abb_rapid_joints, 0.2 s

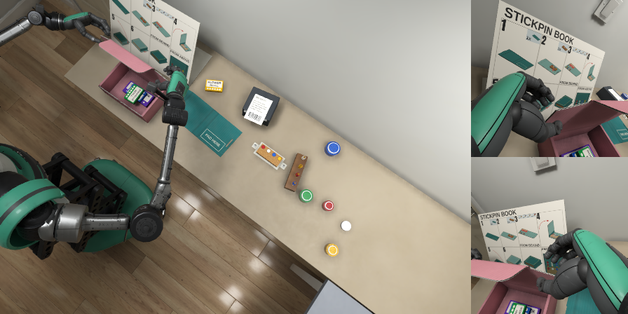R joints 64 57 -44 92 97 -48 38, 614 -175 252, 1 81 -59, 100 0 2, 34, tips 16 22 124, 21 71 125, 4 72 126, -13 72 122, -28 74 109. L joints 56 53 -48 84 116 -37 20, 628 164 178, 0 -91 -41, -100 0 -1, 35, tips 15 -22 124, 21 -72 125, 4 -71 125, -12 -72 122, -28 -74 109. Torso joints 232. Base. Camera 365 -671 1162, 18 13 -97, 60 -80 0
T_ROB_R: MoveAbsJ [64.1,56.5,-44.0,92.3,97.2,-48.3,38.1], vmax, fine, tool0;
T_ROB_R: g_MoveTo 34.1;
T_ROB_R: Set_thumb [15.5,22.3,124.5];
T_ROB_R: Set_index [20.8,71.1,125.4];
T_ROB_R: Set_middle [4.0,71.6,125.5];
T_ROB_R: Set_ring [-12.8,71.6,121.7];
T_ROB_R: Set_little [-27.5,74.2,109.3];
T_ROB_L: MoveAbsJ [56.1,53.0,-47.6,84.2,116.4,-36.6,19.5], vmax, fine, tool0;
T_ROB_L: g_MoveTo 34.6;
T_ROB_L: Set_thumb [15.4,-21.9,124.5];
T_ROB_L: Set_index [20.7,-71.6,125.2];
T_ROB_L: Set_middle [4.5,-71.4,125.1];
T_ROB_L: Set_ring [-12.3,-71.7,121.5];
T_ROB_L: Set_little [-27.8,-73.7,109.3];
Set_torso [231.5];
Set_base [0.0,0.0,0.0];

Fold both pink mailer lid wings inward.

T_ROB_R: MoveAbsJ [57.6,56.1,-41.3,86.3,104.1,-46.9,26.9], vmax, fine, tool0;
T_ROB_R: Set_thumb [15.4,22.3,124.4];
T_ROB_R: Set_index [20.8,70.8,125.4];
T_ROB_R: Set_middle [4.0,72.3,125.6];
T_ROB_R: Set_ring [-12.8,71.5,121.8];
T_ROB_R: Set_little [-27.4,74.4,109.3];
T_ROB_L: MoveAbsJ [58.7,55.7,-49.0,83.6,112.3,-40.1,20.3], vmax, fine, tool0;
T_ROB_L: Set_thumb [15.4,-22.0,124.5];
T_ROB_L: Set_index [20.7,-71.7,125.1];
T_ROB_L: Set_middle [4.5,-71.5,125.0];
T_ROB_L: Set_ring [-12.3,-71.8,121.5];
T_ROB_L: Set_little [-27.8,-73.9,109.1];
Set_base [0.1,-0.1,0.0];
